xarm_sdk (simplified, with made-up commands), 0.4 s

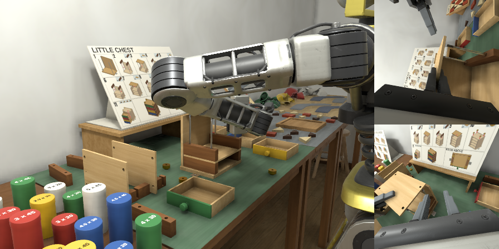R 474 -171 240, 62 53 -58, 65 -76 0, 34. L 418 -14 204, 83 -56 0, 0 0 -100, 5. Base. Camera -81 825 383, 59 -77 -23, -79 -61 0
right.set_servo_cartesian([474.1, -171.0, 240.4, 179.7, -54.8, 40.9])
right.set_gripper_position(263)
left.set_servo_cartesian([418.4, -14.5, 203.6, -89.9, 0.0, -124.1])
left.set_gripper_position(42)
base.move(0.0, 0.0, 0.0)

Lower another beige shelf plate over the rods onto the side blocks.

right.set_servo_cartesian([474.0, -171.2, 240.4, 179.7, -54.8, 40.9])
left.set_servo_cartesian([418.9, -15.4, 191.9, -89.8, -0.1, -124.1])
left.set_gripper_position(3)
base.move(-0.1, -0.1, 0.0)
